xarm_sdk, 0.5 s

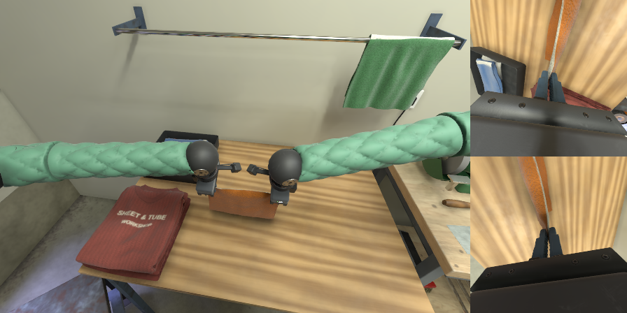R 589 -132 974, 34 -5 -94, 93 -14 34, 6. L 620 76 974, 34 -5 -94, -93 13 -34, 6. Base. Head 0 41. Camera 148 0 1531, 75 0 -66, 0 -100 0
right.set_servo_cartesian([588.7, -132.3, 973.6, 160.1, -0.3, 81.5])
right.set_gripper_position(47)
left.set_servo_cartesian([619.8, 75.6, 974.2, -160.1, 0.1, -98.1])
left.set_gripper_position(45)
base.move(0.0, 0.0, 0.0)
head.move(0.1, 41.0)

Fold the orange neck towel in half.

right.set_servo_cartesian([525.4, -122.0, 930.3, 154.6, 0.0, 81.5])
right.set_gripper_position(58)
left.set_servo_cartesian([556.0, 85.8, 929.8, -154.6, 0.2, -98.0])
left.set_gripper_position(55)
head.move(0.3, 41.1)
